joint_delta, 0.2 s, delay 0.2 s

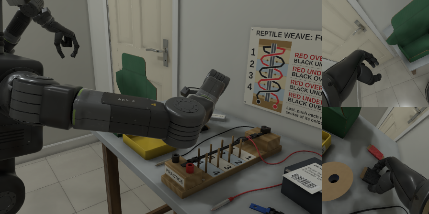R joints 82 48 -68 71 102 -68 -45, 612 -268 16, 0 0 -100, 48 88 0, 48, tips 15 13 125, 24 75 126, 6 76 125, -10 40 66, -21 39 60. L joints 100 61 -43 125 88 -106 50, 407 244 261, 0 0 -100, -98 17 0, 28, tips 15 -26 124, 23 -69 125, 7 -69 126, -10 -40 66, -22 -39 60. Torso joints 180. Base. Camera -178 -810 440, 69 63 -34, 67 -74 -1

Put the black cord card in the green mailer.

R500500500500500500500482t501517498i500494499m500492498r500500497l501500497 L500500500500500500500501t500500500i500500500m500500500r500500500l501500500
